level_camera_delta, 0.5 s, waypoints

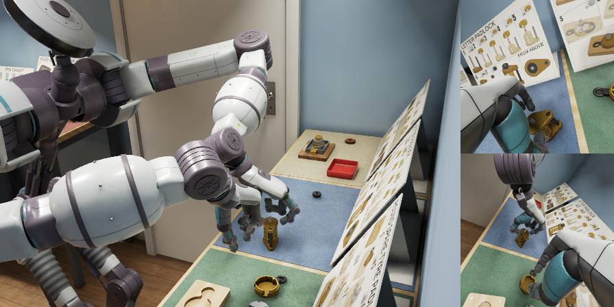R -5 572 837, 2 100 1, 67 -2 74, 11, tips 21 36 153, 23 80 155, 8 55 93. L 76 669 1041, 1 100 -2, -100 1 3, 31, tips 24 -22 135, 24 -92 135, 9 -55 81. Camera 726, -2 40 92, 100 5 0

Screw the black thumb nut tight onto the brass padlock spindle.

R500500500499499499501t500500500i500500500m501500500 L500493500500501500499t500500498i500500500m500500510
